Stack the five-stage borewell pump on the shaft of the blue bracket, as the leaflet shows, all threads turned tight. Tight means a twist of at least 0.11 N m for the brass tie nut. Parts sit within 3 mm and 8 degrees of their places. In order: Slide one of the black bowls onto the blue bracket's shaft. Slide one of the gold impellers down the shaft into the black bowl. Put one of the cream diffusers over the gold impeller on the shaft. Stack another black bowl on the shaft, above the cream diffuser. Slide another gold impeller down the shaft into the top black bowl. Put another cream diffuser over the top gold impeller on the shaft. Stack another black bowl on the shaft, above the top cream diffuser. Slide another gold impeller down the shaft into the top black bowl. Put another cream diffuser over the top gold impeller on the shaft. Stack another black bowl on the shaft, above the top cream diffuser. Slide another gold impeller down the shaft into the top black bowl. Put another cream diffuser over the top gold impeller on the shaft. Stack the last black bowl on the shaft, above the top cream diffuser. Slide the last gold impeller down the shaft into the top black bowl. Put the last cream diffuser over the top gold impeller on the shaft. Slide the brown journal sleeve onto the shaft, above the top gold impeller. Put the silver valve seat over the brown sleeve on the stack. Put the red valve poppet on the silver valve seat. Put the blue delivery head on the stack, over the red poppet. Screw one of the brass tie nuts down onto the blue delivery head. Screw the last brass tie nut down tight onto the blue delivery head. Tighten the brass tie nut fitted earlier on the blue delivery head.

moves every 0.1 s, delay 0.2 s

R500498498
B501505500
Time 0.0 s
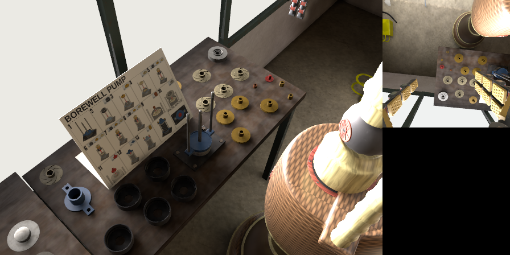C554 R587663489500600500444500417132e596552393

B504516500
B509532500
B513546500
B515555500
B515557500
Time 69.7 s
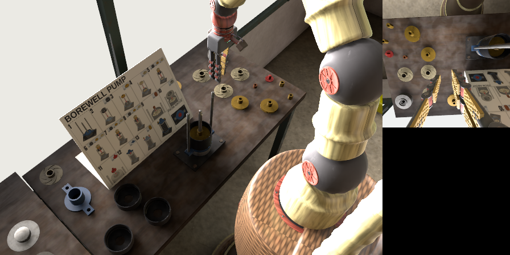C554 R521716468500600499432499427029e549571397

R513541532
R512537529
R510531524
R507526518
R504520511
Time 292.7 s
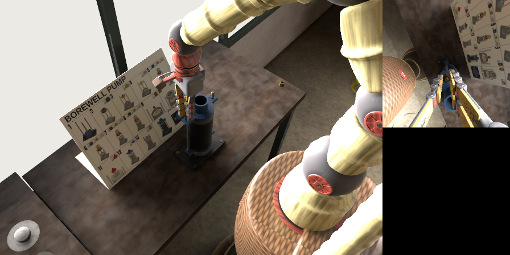C554 R493698409500600499457500590015e551557359

R502499500500536500500
hold
hold
hold
R502499500500500500510
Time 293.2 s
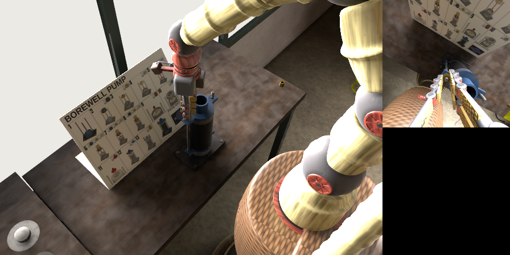C554 R493698409500600500518500598015e551557359

R502499500500500500508
hold
hold
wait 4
R501498500500488500500
R501498500500467500500
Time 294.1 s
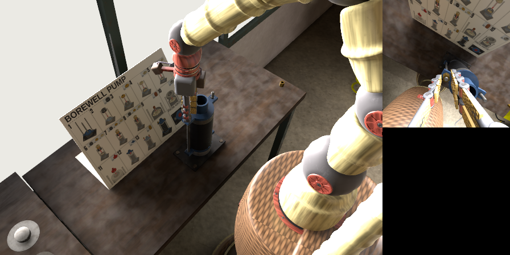C554 R493698409500600500518500598024e551557359

R501498500500450501500
R501498500500443501500
R501498500500442500500
R501498500500442500500
R501498500500442500500
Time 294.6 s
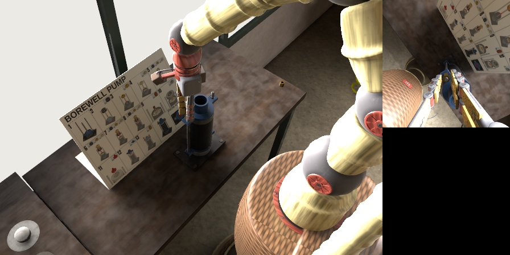C554 R493698409499600500461500592024e552557358

R502499500500442500500
R502499500500442500500
R501499500500442500500
R501498500500442500500
R501498500500442500500
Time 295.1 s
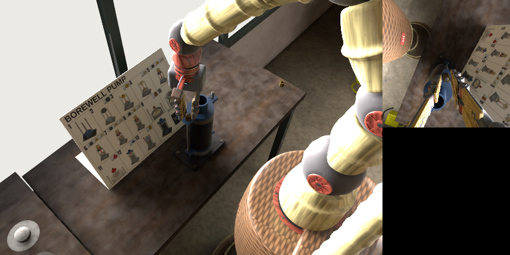C554 R493698409500600500401500515024e551557358

R501498500500442500500
R501499500500442500500
R501499500500442500500
R501499500500443500500
R501498500500443500500
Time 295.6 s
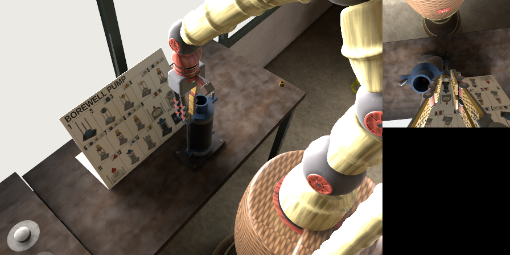C554 R493698409500600500434500425024e551557358

R502498500500442500500
R502499499500442500500
R501499499500442500500
R501499500500442500500
R501498500500442501500
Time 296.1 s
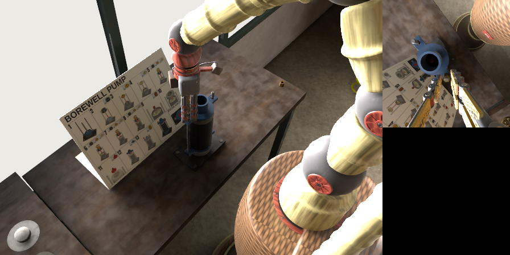C554 R493698409500600500528500404024e551557358

R501499500500442501500
R501499500500442500500
R501499500500442500500
R501498500500442500500
R502498500500455500500
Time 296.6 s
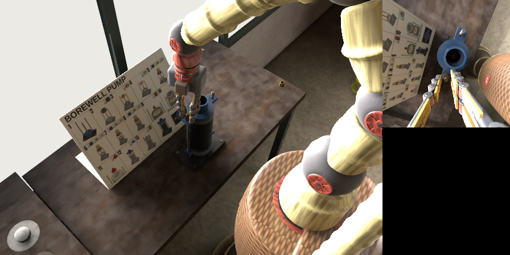C554 R493698409500600500596500473024e551557358

R502498500500476500500
hold
hold
hold
R501499500500500500476
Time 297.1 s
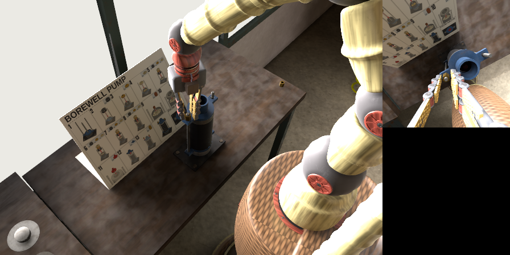C554 R493698409500600500594500534024e551557359

hold
hold
hold
hold
hold
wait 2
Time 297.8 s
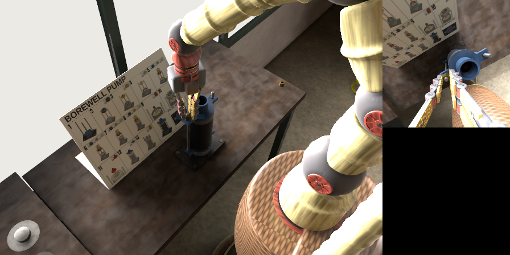C554 R493698409500600500594500534017e551557359

hold
hold
R501498499500512500500
R501498499500533500500
R501498499500549500500
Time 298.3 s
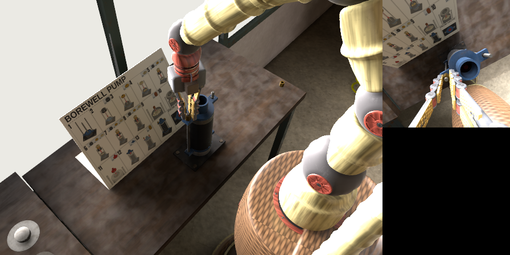C554 R493698409500600500594500534016e551557359

R501498499500555500500
R501498499500556500500
R501498499500557500500
R501498499500557500500
R501498500500557500500
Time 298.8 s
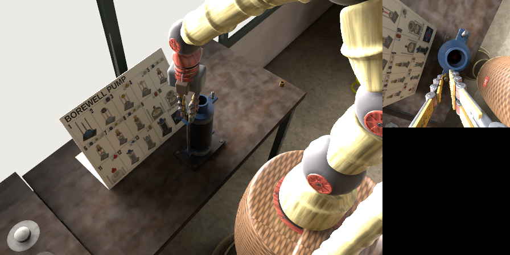C554 R493698409500600500591500459016e551557359

R501498500500556500500
R500498500500556500500
R500498500500556500500
R500498500500557500500
R500498500500557500500
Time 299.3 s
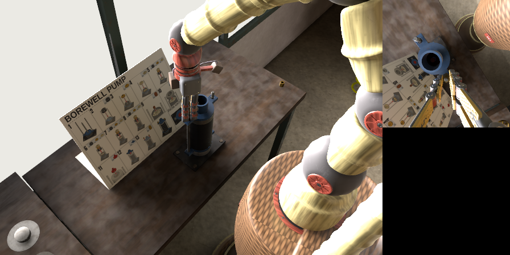C554 R493698409500600500516500401016e551557359

R500498500500556500500
R500498500500556500500
R500498500500556500500
R500498501500557500500
R501498501501557500500
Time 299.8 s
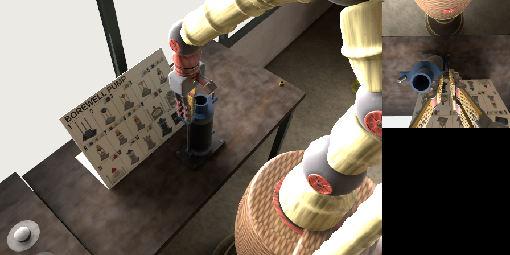C554 R493698409500600499427500432016e551557359

R501498501501557500500
R501498501501556500500
R501498501500544501500
R501498501500524501500
hold
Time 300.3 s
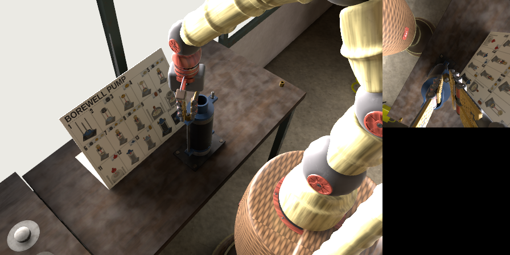C554 R493698409500600500403500523016e551557359

hold
hold
R501498501501500500510
hold
hold
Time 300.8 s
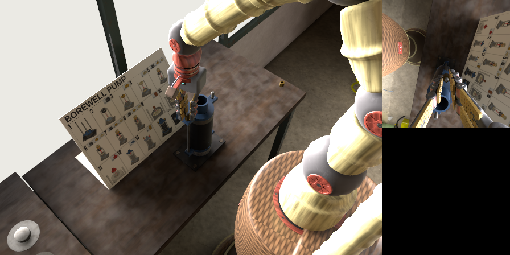C554 R493698409500600499410500543016e551557359

hold
hold
hold
hold
hold
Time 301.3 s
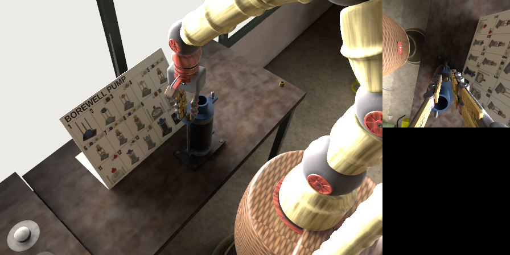C554 R493698409500600500410500543026e551557359

R502495499
R501488499
R502479501
R505471503
R509470507500498500500
R512475510500496500500
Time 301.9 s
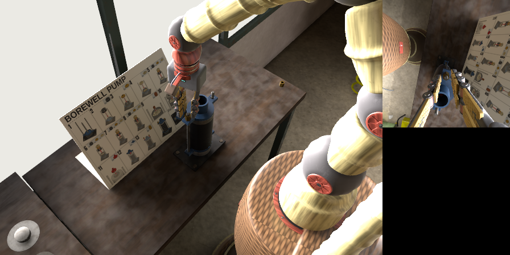C554 R493694409500600500410499543026e554556357

R517483515499491500500
R523489520499486499500
R528493524500483499500
R531495526500481499500
R532496526500480500500
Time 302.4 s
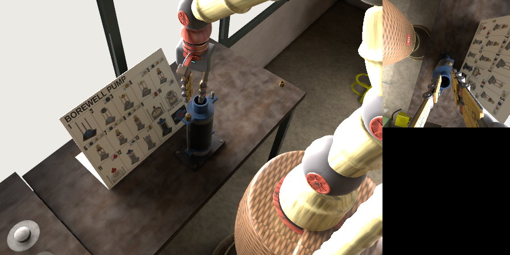C554 R500683415499600500405499532026e560553353

R532497527501479500500
R533499527501479499500
R532500527501479499500
R531505527501479499500
R530510526501479499500
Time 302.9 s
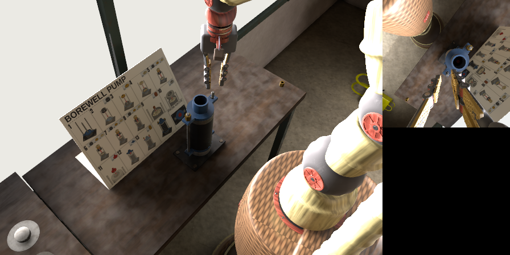C554 R515682428499600499400499498026e562553356

R529516524501480499500
R528520523501480499500
R527522523501479499500
R527522523501479499500
R527522522501479499500
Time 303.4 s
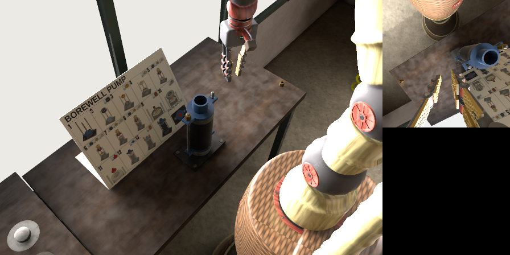C554 R529688442499600499407499463026e562556365

R526522522501479500500
R526522521501479500500
R526521522501480499500
R526522522501480499500
R526522522501479499500
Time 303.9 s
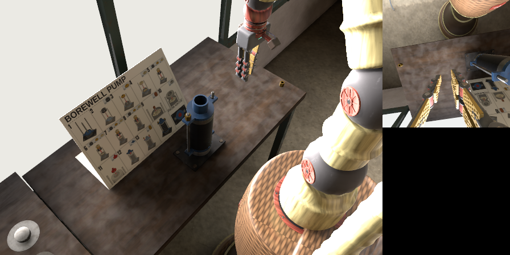C554 R542700454499600499427499432026e563561378

R526522521501479500500
R526521521501479500500
R526522521501480500500
R526521522501480499500
R526521522501479499500
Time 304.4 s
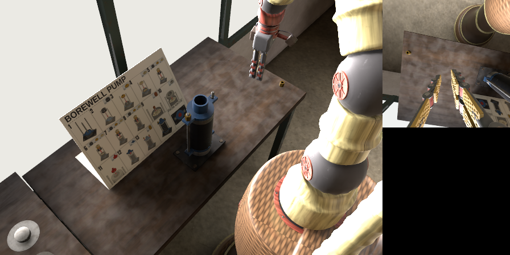C554 R555712465499600499455499411026e566568392

R526521522501479499500
R525522521501480500500
R525522522501480500500
R526521522501479500500
R526521522501479499500
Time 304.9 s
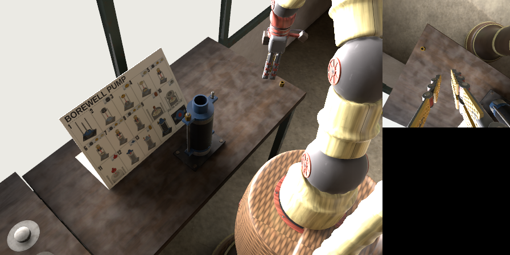C554 R568723477499600499489499401026e571577406

R526521521501480499500
R525521521501480499500
R524519520501481500500
R521517518501483500500
R518516514501486500500
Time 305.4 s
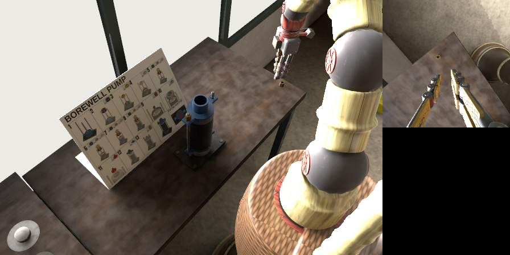C554 R581735489500600499525499403026e577588418

R514514511501489500500
R510512507501493500500
R505510504
R502507500501499499500
hold
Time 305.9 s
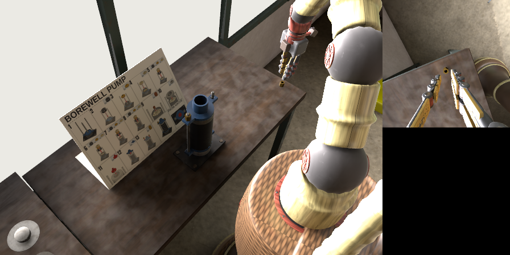C554 R590744497499600499547500411026e582597425

R500498499
hold
hold
hold
hold
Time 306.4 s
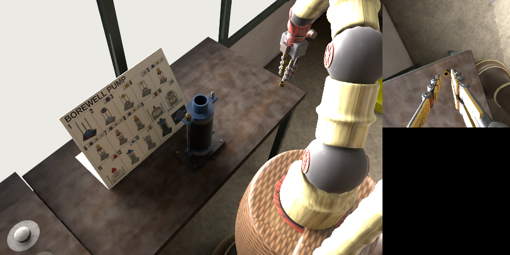C554 R590746497500600500547500412026e582599426

hold
R499498498
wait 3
R501505499500500501508
R501512499500501501500
R501519498
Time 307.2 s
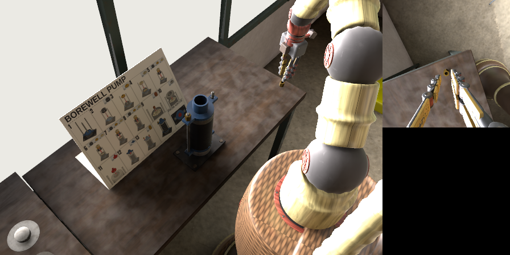C554 R590746497500600500547500412026e582599426

R500520499
R500518498
R500511499
R500504499
hold
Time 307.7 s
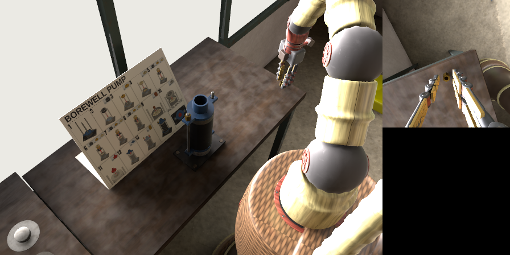C554 R590755497499600499547500411034e583605430

hold
hold
hold
R500498499500501500466
hold
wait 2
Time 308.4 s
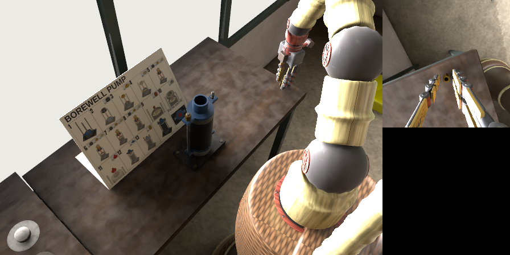C554 R590756497500600500546500411034e583606430

hold
hold
hold
hold
hold
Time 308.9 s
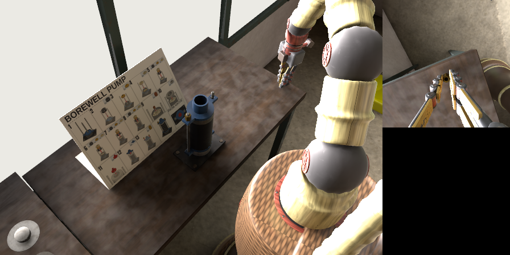C554 R590756497500600500546500411016e583606430

hold
R501495498
R501488498
R500478498501498500500
R499467498500496500500
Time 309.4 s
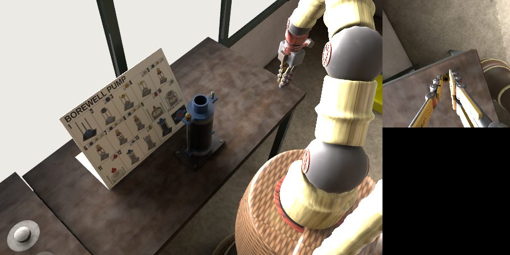C554 R590756497500600500546500411016e583606430

R496461495500493500500
R493458494500491500500
R489460489499490500500
R485463487499490500500
R481466482499490501500
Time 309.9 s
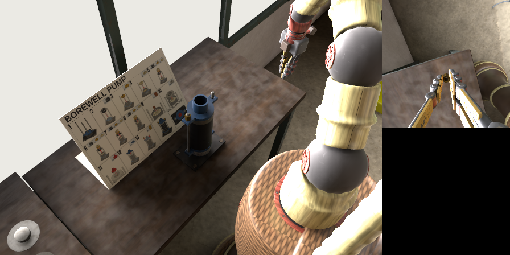C554 R588739495500600501555501416016e581595423

R477468479500489501500
R473470476500488500500
R469473472499488500500
R464474469499487500500
R462474466499486501500
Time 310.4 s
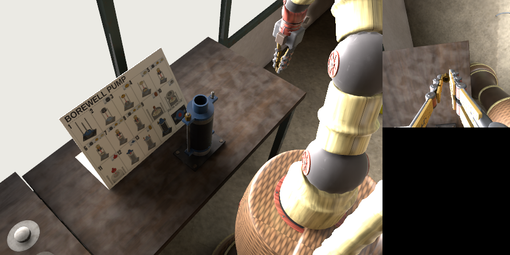C554 R579725487500600501568501427016e576581411

R461474465500486501500
R461473465499486501500
R460473465499485500500
R460473466499485500500
R460474465499486501500
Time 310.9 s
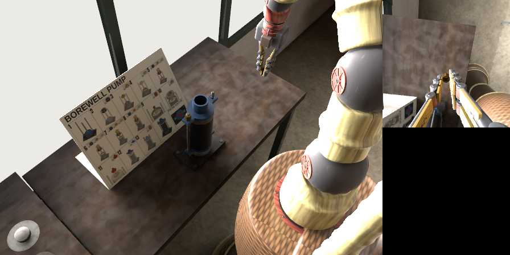C554 R558711469500600501585500447016e567569395

R460474465499486501500
R460474465499485501500
R460473465499485500500
R461473466499486501500
R461474466499486501500
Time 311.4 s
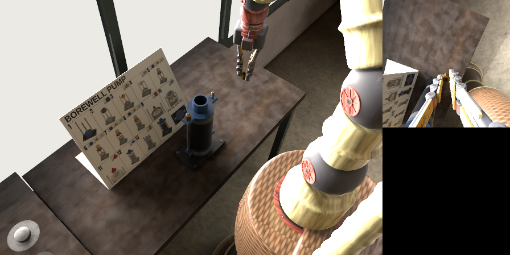C554 R538698452500600501595500470016e562561377

R463476468499487501500
R467478471499488501500
R472482476499490501500
R477486480499492501500
R483489486499494501500
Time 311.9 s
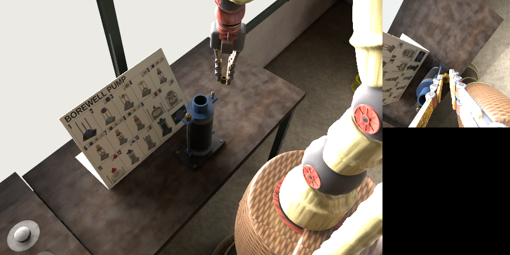C554 R520687436500600500600500492016e560555363

R489493490499496500500
R494496494
hold
R500499499500500501500
hold
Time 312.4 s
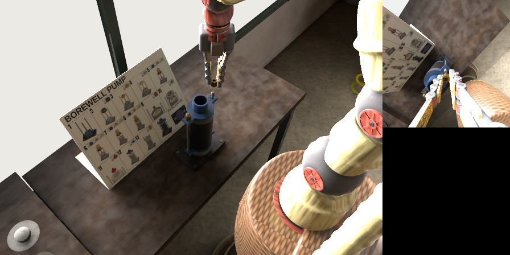C554 R513684430500600499600500500016e560554359

hold
hold
hold
R500504500
R500510501
R501516500
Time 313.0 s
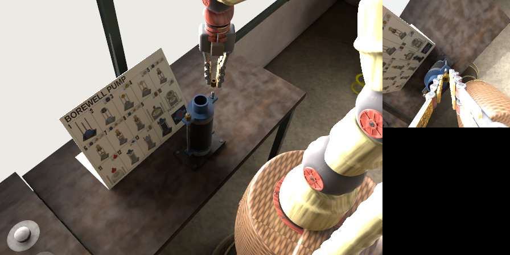C554 R513684430500600499600500500016e560554358

R501518500
R501517499
R501514499
R501511499
R501510499
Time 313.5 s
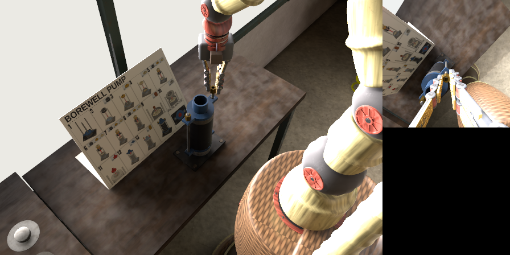C554 R512692430500600499600500500016e558556363

R501508499
R501506499
hold
hold
R500500499500522500500
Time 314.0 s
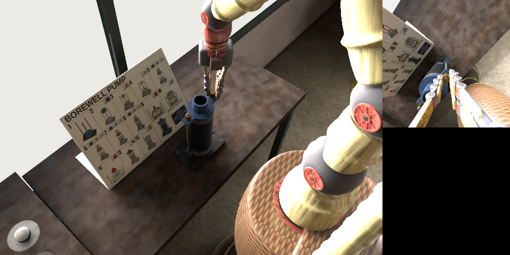C554 R513697430500600499600500500016e556558365

R500500499500545500500
R500500499500558500500
R500500499500558500500
R500500499500558500500
R500500499500559500500
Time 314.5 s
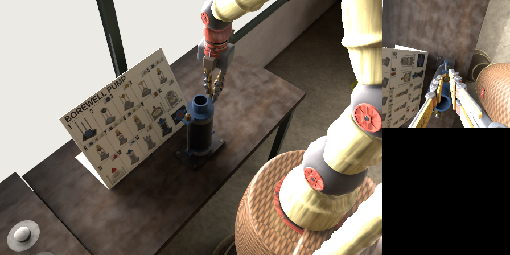C554 R513697430500600500583500445016e556558366

R500500499500559500500
R500500500500559500500
R500500500500558500500
R500500500500558500500
R500500500500559500500
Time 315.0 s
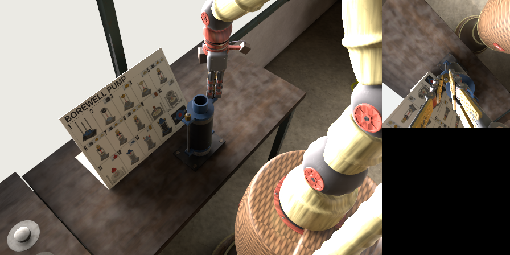C554 R513697430499600500498500400016e556558365

R500500500500559500500
R500500500500559501500
R500500500500558501500
R500500500500559500500
R500500500500559500500
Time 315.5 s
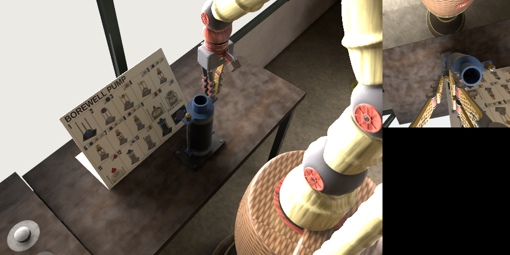C554 R513697430499600500414499448016e556558366

R500500500500559501500
R500500500501558501500
R500500500501558500500
R501500500500559500500
R501500500500559501500
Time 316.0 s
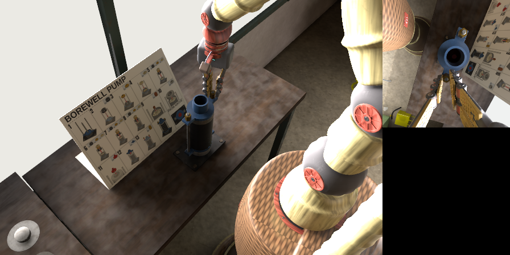C554 R513697430500600500407500535016e556558365

R501500500500559500500
R501500500500558500500
R501500500500558500500
R501500500501559500500
R501500499501555500500
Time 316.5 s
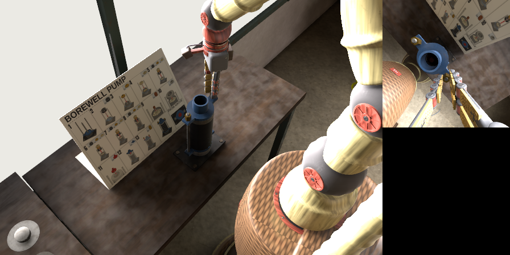C554 R513697430500600500490500599016e556558366

R501500499500536500500
R501500499500516500500
hold
hold
R501500499500500500510
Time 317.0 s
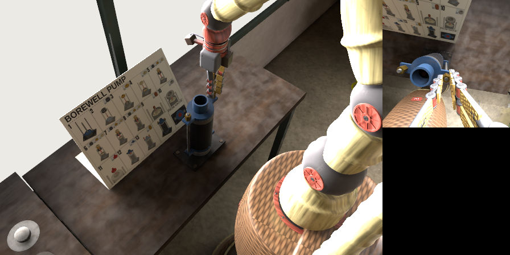C554 R513697430500600500550500587016e556558366

R501500499500500500507
hold
hold
hold
hold
R501498500500496500500
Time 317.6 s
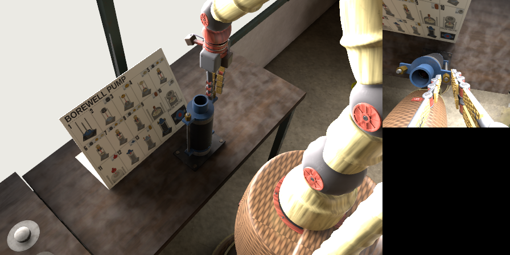C554 R513698430500600500550500587026e555558366

R501498500500478500500
R500498500500457501500
R500499499500445501500
R501499499500442500500
R501499499500442500500
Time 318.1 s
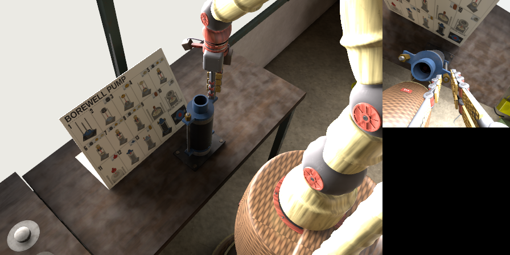C554 R512698431499600500514500599023e556558366

R501498499500442500500
R501498499500442500500
R501498499500442500500
R501499499500442500500
R501499500500442500500
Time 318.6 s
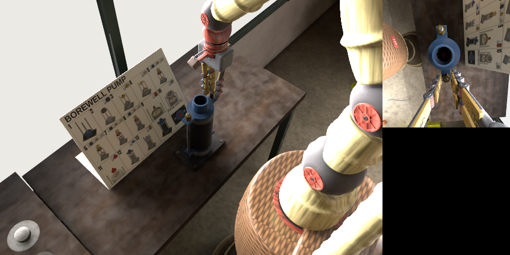C554 R513698430500600500423500564023e556558366

R501499500500442500500
R500498500500443500500
R501498499500443500500
R501499499500442500500
R501499499500442500500
